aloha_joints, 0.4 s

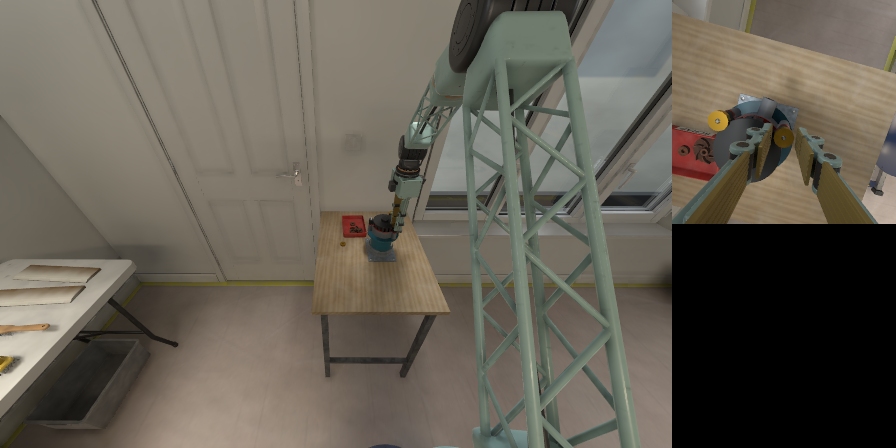R joints 4 43 93 0 44 79, 866 -60 217, 0 0 -100, -99 -11 0, 37. Torso joints 147. Base. Camera 66 210 830, 79 0 -61, 0 -100 0
[0.072, 0.751, 1.616, 0.001, 0.772, 1.383, 0.21, 0.147, 0.000, 0.000, 0.000]

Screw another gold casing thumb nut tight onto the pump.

[0.073, 0.751, 1.615, 0.003, 0.773, 0.710, 0.21, 0.147, 0.000, 0.000, 0.000]
